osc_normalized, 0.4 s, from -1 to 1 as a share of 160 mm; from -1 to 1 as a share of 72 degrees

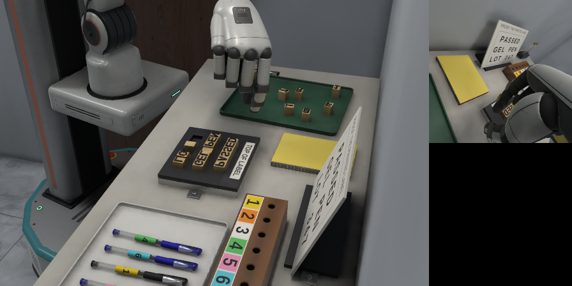R 579 -171 85, 0 -12 -99, 69 -72 8, 6, tips 29 46 177, 30 89 178, 7 57 90, -14 54 83, -30 54 78. Camera 1029 -981 598, -46 70 -55, 84 54 -2

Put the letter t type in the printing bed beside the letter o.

[0.079, 0.275, -0.001, 0.032, -0.015, -0.493, 0.91, 0.000, 0.000, 0.000, 0.000, 0.000, 0.000, 0.000, 0.000, 0.000, 0.000, 0.000, 0.000, 0.000, 0.000, 0.000]
